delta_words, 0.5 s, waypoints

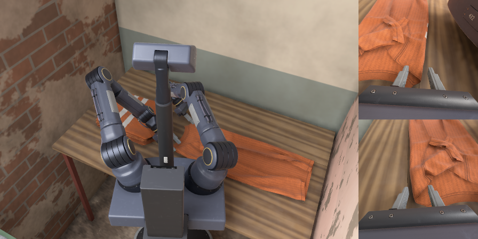R 84 1296 1287, 66 67 -34, -45 0 -89, 47. L -21 1296 1097, 66 67 -33, -45 0 -89, 46. Base. Camera 1340, 0 71 70, 100 0 0

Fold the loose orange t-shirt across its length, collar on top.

R right 2 down 1 near 1 L right 1 up 1 B500500500
